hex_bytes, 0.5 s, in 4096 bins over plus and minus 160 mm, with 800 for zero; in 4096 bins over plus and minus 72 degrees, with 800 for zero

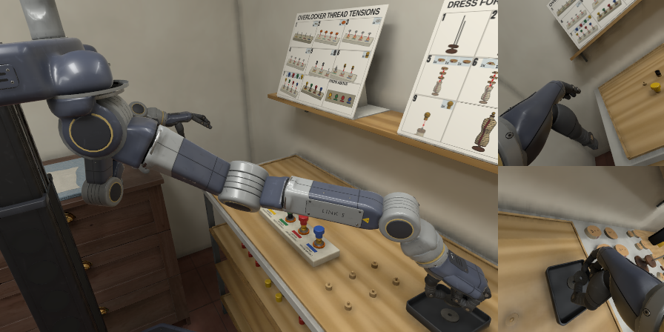R 359 539 475, 5 100 6, 94 -2 -33, 14, tips 18 26 107, 17 66 108, 7 45 63, -10 43 56, -22 42 51. L -231 388 1187, 45 87 21, -78 50 -37, 96, tips 15 12 123, 21 -106 124, 4 -106 125, -13 -107 122, -28 -104 102. Base. Camera 589, -3 41 91, 100 8 0

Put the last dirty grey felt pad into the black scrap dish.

7DF8189147FA80B800FFF800800800800800800800800800800800800800800800800800800800800800000800800800800800800800800800800800800800800800800800800
